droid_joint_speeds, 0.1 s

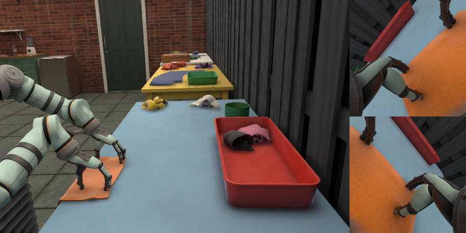R joints 56 34 -46 118 65 -124 110, 500 -75 14, 0 0 -100, 100 0 0, 58, tips 12 4 104, 17 73 106, 4 75 105. L joints 54 36 -44 120 65 -123 107, 499 91 14, 0 0 -100, -100 0 0, 66, tips 13 0 104, 17 -80 105, 4 -77 105. Torso joints 166. Base. Camera 780 -773 425, -6 96 -29, 100 5 -4

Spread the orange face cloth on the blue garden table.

[0.14, -0.04, 0.07, -0.41, -0.03, 0.34, -0.36, 0.31, 0.000, 0.000, 0.000, 0.000, 0.000, 0.000, 0.000, 0.000, 0.000, 0.15, -0.04, 0.05, -0.40, -0.05, 0.30, -0.33, 0.19, 0.000, 0.000, 0.000, 0.000, 0.000, 0.000, 0.000, 0.000, 0.000, 0.000, 0.000, 0.000, 0.00]
